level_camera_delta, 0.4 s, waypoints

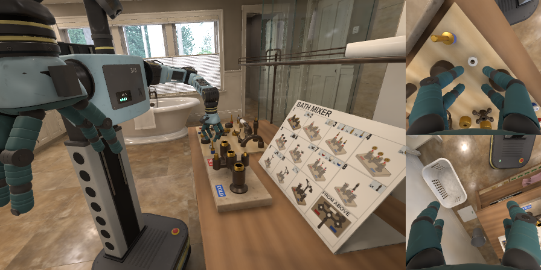R -187 113 212, 0 100 0, 29 0 96, 112, tips 19 -66 131, 19 66 131, -19 66 131, -19 -66 131. L 28 353 876, 0 100 1, -80 0 60, 31, tips 19 23 131, 19 -24 131, -19 -24 131, -19 23 131. Base. Camera 416, -2 36 93, 100 7 0

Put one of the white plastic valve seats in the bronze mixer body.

R500500501 L498536497499500500501t500500500i500500500m500500500r500500500 B500500500
